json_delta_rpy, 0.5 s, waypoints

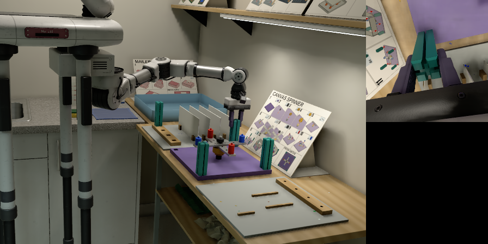R 824 -66 124, 0 0 -100, -99 11 0, 32. Base. Camera -265 -1623 644, 45 85 -27, 89 -45 6

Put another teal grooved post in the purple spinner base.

{"arm": {"position": {"x": 0.1, "y": 0.1, "z": -0.3}, "rotation": {"roll": 0.0, "pitch": -0.1, "yaw": 0.0}, "grip": 0.40}, "base": {"forward": 0.0, "left": -0.1, "turn_left": 0.0}}
